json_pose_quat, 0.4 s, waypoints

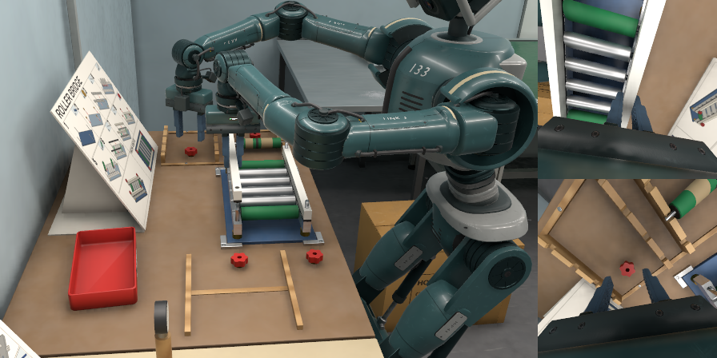R 576 -268 61, 0 1 -100, -87 50 0, 52. L 484 -1 108, 0 0 -100, 100 0 0, 15. Base. Camera 557 1135 647, -12 -88 -45, -99 12 3
{"right": {"position": [0.576, -0.268, 0.061], "rotation": [0.004, -0.501, 0.865, 0.002], "gripper": 0.052}, "left": {"position": [0.484, -0.001, 0.108], "rotation": [0.000, 0.708, 0.706, -0.001], "gripper": 0.015}, "base": [0.000, 0.000, 0.000]}

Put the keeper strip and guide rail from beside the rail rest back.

{"left": {"position": [0.483, -0.001, 0.103], "rotation": [0.000, 0.709, 0.706, -0.001], "gripper": 0.000}}
